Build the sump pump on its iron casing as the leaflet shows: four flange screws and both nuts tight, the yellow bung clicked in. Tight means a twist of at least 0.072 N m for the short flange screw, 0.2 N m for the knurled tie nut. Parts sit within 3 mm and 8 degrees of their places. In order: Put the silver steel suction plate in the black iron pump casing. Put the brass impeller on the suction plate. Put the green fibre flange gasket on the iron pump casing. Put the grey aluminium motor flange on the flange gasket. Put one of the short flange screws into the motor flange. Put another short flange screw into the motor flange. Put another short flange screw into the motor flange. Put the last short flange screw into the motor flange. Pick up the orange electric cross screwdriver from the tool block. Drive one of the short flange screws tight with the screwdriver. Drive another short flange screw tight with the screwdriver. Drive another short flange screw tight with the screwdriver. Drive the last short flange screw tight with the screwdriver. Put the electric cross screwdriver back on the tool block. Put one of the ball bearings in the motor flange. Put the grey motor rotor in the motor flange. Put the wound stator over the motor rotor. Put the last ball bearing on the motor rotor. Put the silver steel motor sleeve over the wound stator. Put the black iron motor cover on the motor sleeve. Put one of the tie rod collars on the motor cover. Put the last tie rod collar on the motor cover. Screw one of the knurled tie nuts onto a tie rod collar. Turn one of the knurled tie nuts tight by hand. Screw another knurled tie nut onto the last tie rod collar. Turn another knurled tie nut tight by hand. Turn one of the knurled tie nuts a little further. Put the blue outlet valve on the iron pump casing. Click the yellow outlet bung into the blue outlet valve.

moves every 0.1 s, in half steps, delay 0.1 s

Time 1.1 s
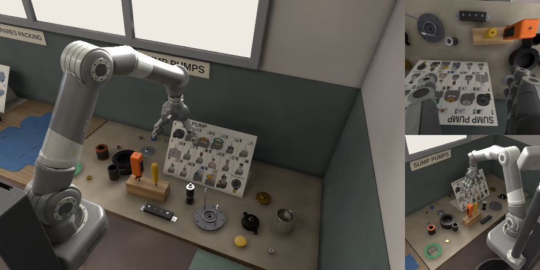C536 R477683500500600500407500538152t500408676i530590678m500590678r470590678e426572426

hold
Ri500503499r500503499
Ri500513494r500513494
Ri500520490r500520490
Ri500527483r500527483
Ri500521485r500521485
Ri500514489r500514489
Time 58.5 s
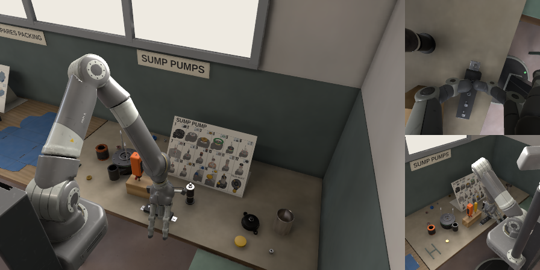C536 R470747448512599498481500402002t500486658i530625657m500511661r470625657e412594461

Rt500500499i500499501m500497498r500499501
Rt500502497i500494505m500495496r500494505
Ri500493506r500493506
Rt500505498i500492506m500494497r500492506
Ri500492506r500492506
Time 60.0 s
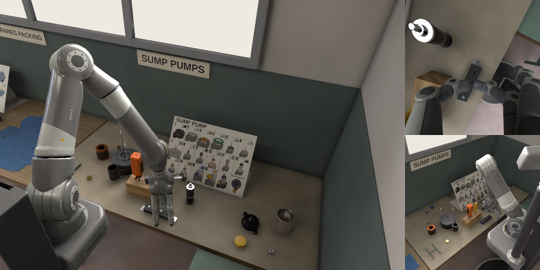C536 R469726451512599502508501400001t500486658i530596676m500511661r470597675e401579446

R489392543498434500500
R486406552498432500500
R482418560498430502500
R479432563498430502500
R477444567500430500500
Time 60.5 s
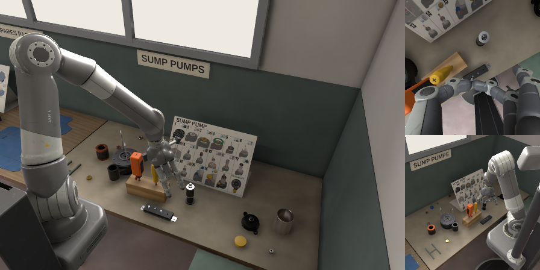C536 R465701466509599507567499426001t500486658i530595676m500511661r470596676e394566425

R472456570500430500500
R468466569500432502500
R466478571500432502500
R463490572502432500500
R459502571502432500500
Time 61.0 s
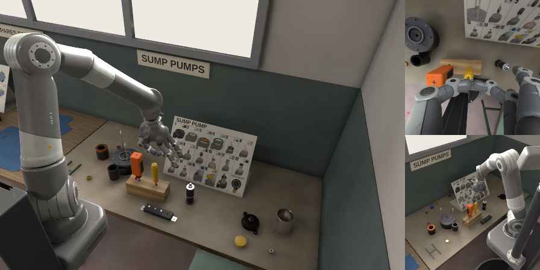C536 R455693485503599511599499484001t500486658i530595676m500511661r470596676e396565422

R457510571500432502500
R455520571500432502500
R452530570502432500500
R448542567502432500500
R446552565502432500500
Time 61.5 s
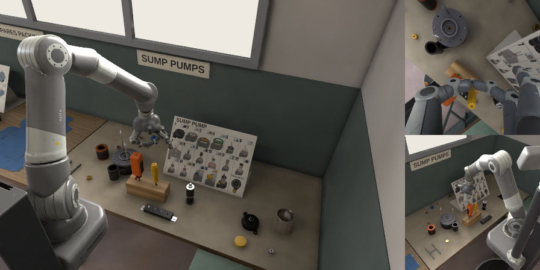C536 R442699505495599509587500549001t500486658i530595676m500511661r470596676e398572435

R447562563502432502500e504540562
R446570557502432500500
R448576549502436500500
R453576540502444500500
R466568526502456500500
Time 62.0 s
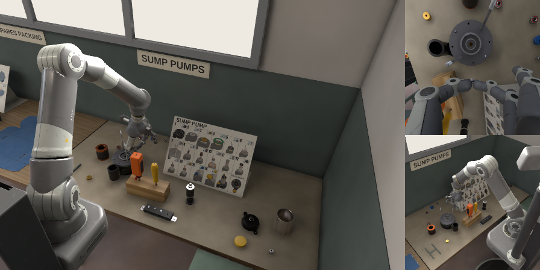C536 R427719519489599504542501591001t500486658i530595676m500511661r470596676e399584452

R478556516502470500500
R489544506502484500500
R496534501
R500518500
hold
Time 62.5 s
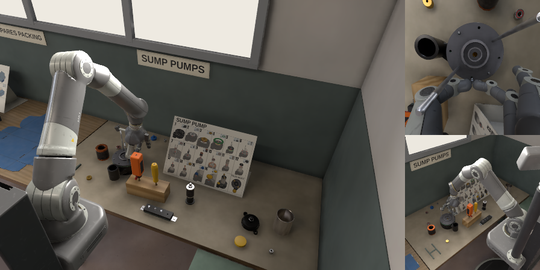C536 R424730522489599503528500596001t500486658i530595676m500511661r470596676e401590458

hold
hold
hold
R498502498
R498506498
R498508498
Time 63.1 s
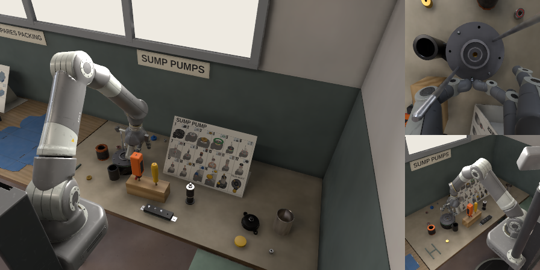C536 R423730521489599504528500596001t500486658i530595676m500511661r470596676e401590458

R500508498
R500508500
R500506500
R500506500
R500506500
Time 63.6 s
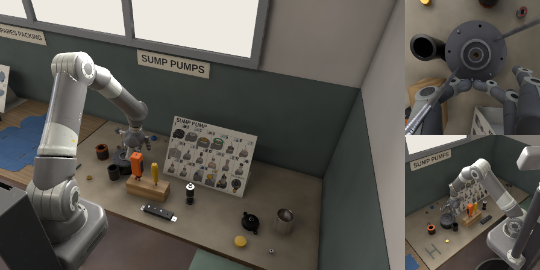C536 R423733521489599504528500596001t500486658i530595676m500511661r470596676e402591459

R500508500
R500510500
R500508500
hold
hold
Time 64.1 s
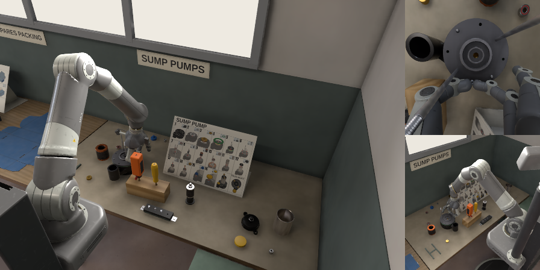C536 R423734521489599504528500596001t500487658i530595676m500511661r470596676e402592460

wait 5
Rt500503498m500495497
R500500498t500501499m500498499
Rt500499500m500501500
Rt500497500m500502500
Rt500496500m500504500
Rt500495500m500505500
Ri500514492m500505500r500514492
Ri500519489r500517490
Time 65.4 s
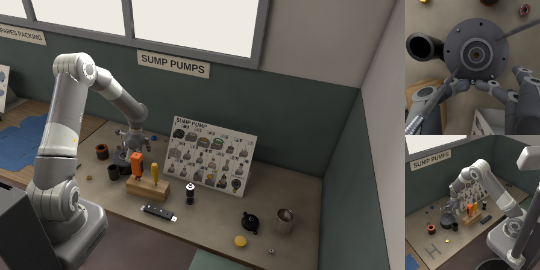C536 R423734521489599504528500596011t500482658i530598675m500516661r470598675e402592460

Ri500520488m500501499r500516490
Ri500516489r500516489
R502496500i500511492r500513490
R502478500i500507494r500509493
R502454498r500503497
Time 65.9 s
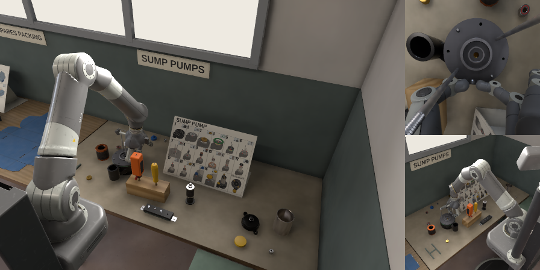C536 R424732521489599504528500596013t500481658i530623659m500517660r470622660e402591459

R507424493i500502498r500504496
R515400487498500500500r500503497
R526392472r500504496
R537394458
R548404442
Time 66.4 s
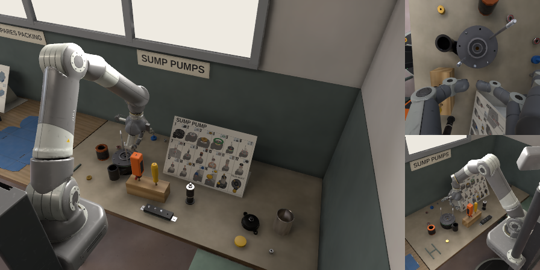C536 R429706516489599504529499596013t500481658i530624657m500517660r470622660e401577443

R553418427
R554442411498502500500
R557464399496506497500
R555488395497516495500
R552508392495526493500
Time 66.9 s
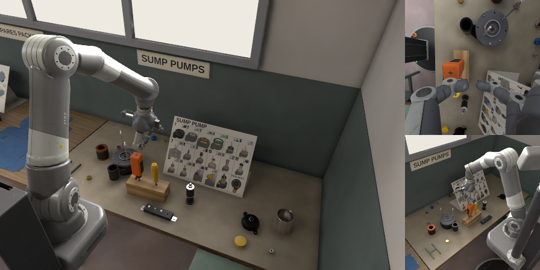C536 R445692491491600504535499594013t500481658i530624657m500517660r470622660e405566422

R548530391492534490500
R545546397492538488500
R539564406490540488500
R537576414488540487500e501512535
R533590425488540487500e506524564
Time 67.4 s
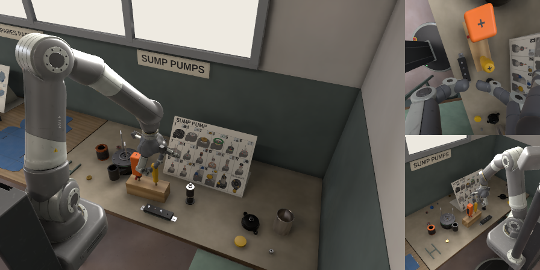C536 R457707463501600498566500575013t500481658i530624657m500517660r470622660e406565420

R529600438490538490500e516536585
R525606454491532492500
R520606469493522493500
R511594484497512495500
R505578493
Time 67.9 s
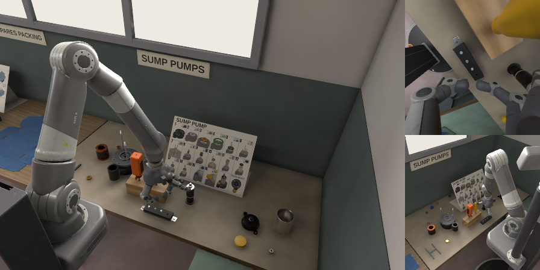C536 R463734452506599490583501556013t500481658i530624657m500517660r470622660e415578443

R503554496
R500534500
R498516502
R500506500
hold
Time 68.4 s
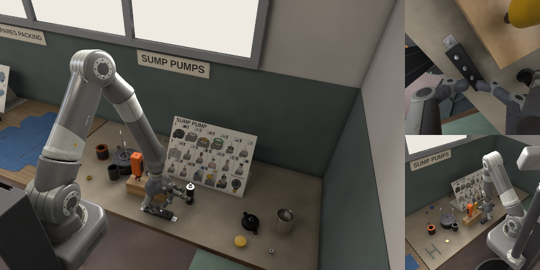C536 R463743452507599490583500556013t500481658i530624657m500517660r470622660e421584448

hold
hold
R498508500
R498516500498500500500
R500516500
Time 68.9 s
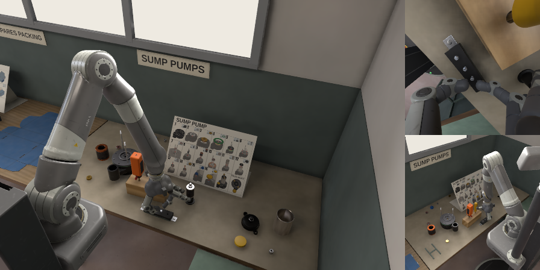C536 R463745451507599490583500556013t500481658i530624657m500517660r470622660e422585449

R502514500
hold
R500502500
hold
hold
